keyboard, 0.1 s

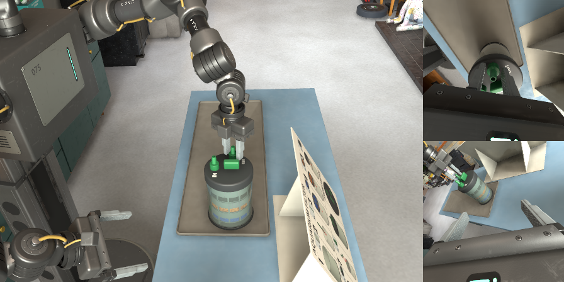R -209 662 537, 72 49 50, 35 37 -86, 110. L 17 698 861, 0 100 0, 76 0 -64, 34. Camera 901, -4 60 80, 100 6 0

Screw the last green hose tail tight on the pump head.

L> x34
